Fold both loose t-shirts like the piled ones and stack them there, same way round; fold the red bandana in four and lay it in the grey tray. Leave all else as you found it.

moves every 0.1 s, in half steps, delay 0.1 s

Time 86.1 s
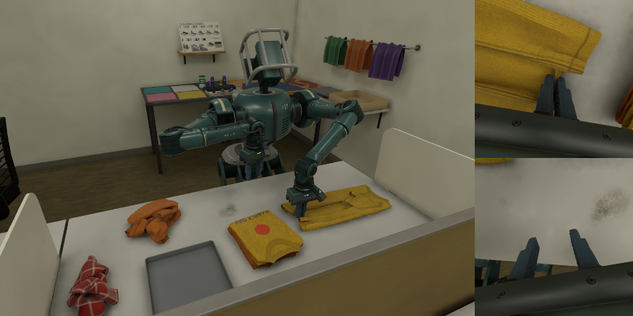C527 R518651494500600500424500435045e447603474 L561677464500600500406500466004e610590511

L503506501e453456503
Le451458504
Le450464505
Le450470505
L503506501
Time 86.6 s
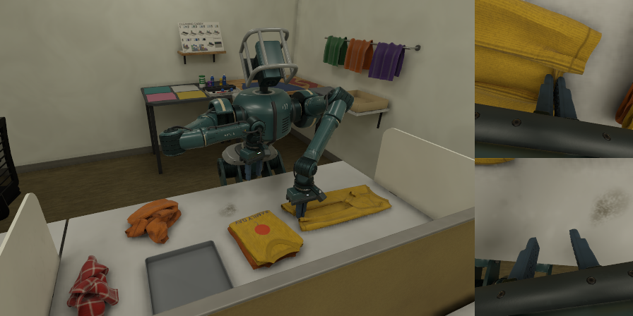C527 R518651494500600500424500435045e447603474 L561677464500600500406500466004e598578512

hold
hold
L503492501500498500500
L504474500e523492507
L505456502499500503500e540490511
L508446503e548488514
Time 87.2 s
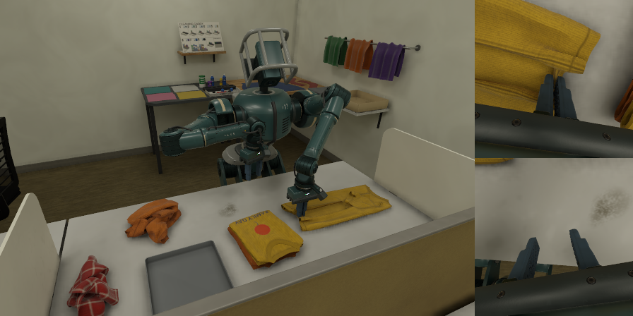C527 R518651494500600500424500435045e447603474 L561675464500600500406500465004e596575513

L511442504499500503500e550490515
L516442506e553494516
L521444508501500502500
L523446507
L524448509499500503500
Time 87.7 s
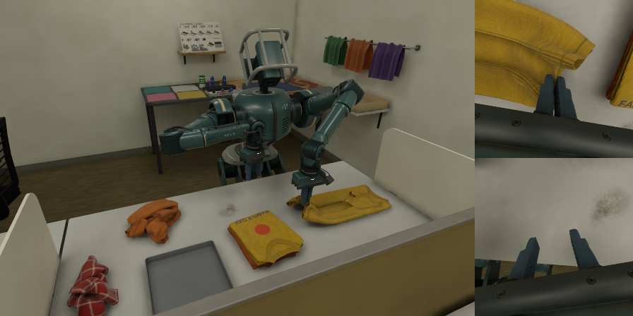C527 R519651494500600500424500435045e447603474 L565660465498600499406498465004e609572518

L529450511499500503500
L532454514499500503500
L534456513
L537458514501500502500
L541462514499500503500
